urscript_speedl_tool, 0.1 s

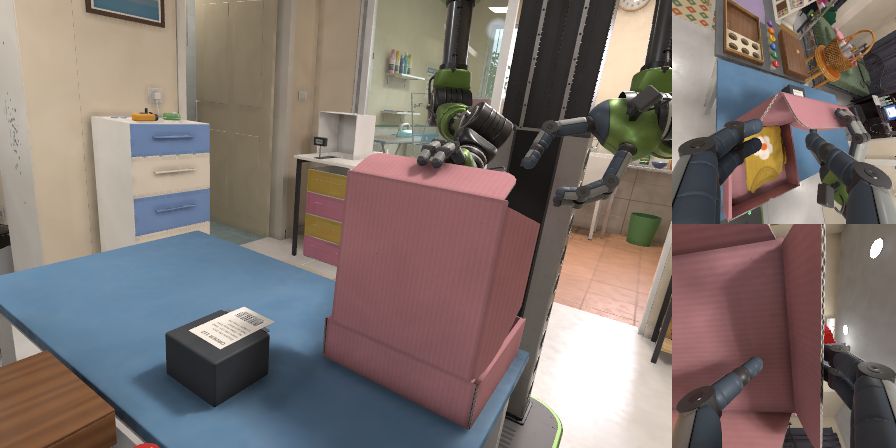R 149 111 632, -59 5 -81, -3 -100 -5, 51, tips 0 -32 145, 12 36 146, -12 36 147. L 291 75 565, -78 62 -8, -52 -57 64, 46, tips 0 32 145, 12 -31 146, -12 -31 146. Base. Camera 1188, 2 28 96, 100 -8 0

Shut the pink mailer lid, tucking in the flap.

speedl(in_tool([-0.001, 0.023, -0.018, 0.43, 0.00, 0.04]), a=5) # right
rq_move(161) # right
set_thumb([0.000, 0.000, 0.000]) # right
set_index([0.000, 0.000, 0.000]) # right
set_middle([0.000, 0.000, 0.000]) # right
speedl(in_tool([0.000, 0.000, 0.000, 0.00, 0.00, 0.00]), a=5) # left
rq_move(161) # left
set_thumb([0.000, 0.000, 0.000]) # left
set_index([0.000, 0.000, 0.000]) # left
set_middle([0.000, 0.000, 0.000]) # left
set_base([0.000, 0.000, 0.00])
